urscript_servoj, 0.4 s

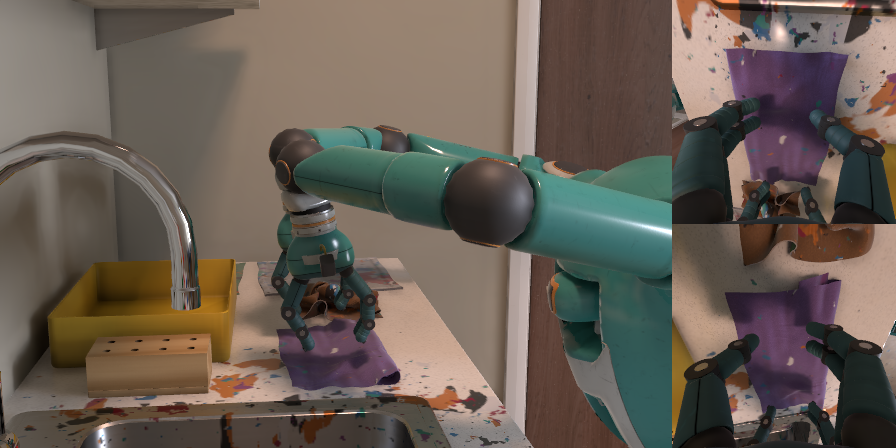R joints 123 47 -78 79 110 -98 -120, 532 -73 57, -15 0 -99, -99 -1 15, 52, tips 0 -37 146, 12 32 147, -12 33 147. L joints 125 49 -82 81 -66 95 60, 523 76 54, -17 -1 -99, 99 0 -17, 55, tips 0 38 146, 12 -34 147, -12 -34 147. Torso joints 393. Base. Camera 637 1159 412, -11 -98 -18, -99 11 -1
servoj([2.1458, 0.8189, -1.3682, 1.3728, 1.9221, -1.7046, -2.1030]) # right
rq_move(150) # right
set_thumb([0.000, -0.037, 0.146]) # right
set_index([0.012, 0.032, 0.147]) # right
set_middle([-0.012, 0.033, 0.147]) # right
servoj([2.1751, 0.8480, -1.4338, 1.4069, -1.1564, 1.6633, 1.0402]) # left
rq_move(144) # left
set_thumb([0.000, 0.038, 0.146]) # left
set_index([0.012, -0.034, 0.147]) # left
set_middle([-0.012, -0.034, 0.147]) # left
set_torso([0.393])
set_base([0.000, 0.000, 0.0000])

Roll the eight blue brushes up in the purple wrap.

servoj([2.1494, 0.8065, -1.3694, 1.3643, 1.9010, -1.6922, -2.1013]) # right
rq_move(162) # right
set_thumb([0.000, -0.033, 0.145]) # right
set_index([0.012, 0.032, 0.146]) # right
set_middle([-0.012, 0.032, 0.146]) # right
servoj([2.1862, 0.8120, -1.4410, 1.3792, -1.1784, 1.6599, 1.0503]) # left
rq_move(156) # left
set_thumb([0.000, 0.035, 0.146]) # left
set_index([0.012, -0.034, 0.146]) # left
set_middle([-0.012, -0.034, 0.146]) # left
